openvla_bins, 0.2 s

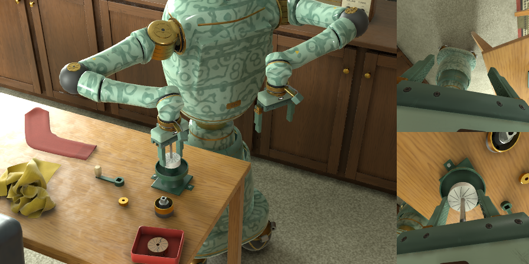R -84 79 1881, 1 81 58, -74 40 -54, 56. L 242 -30 1960, 1 80 59, -87 29 -39, 110. Camera 1268, -1 -81 -59

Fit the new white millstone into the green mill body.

128 130 128 128 128 128 103 128 128 128 128 128 128 255
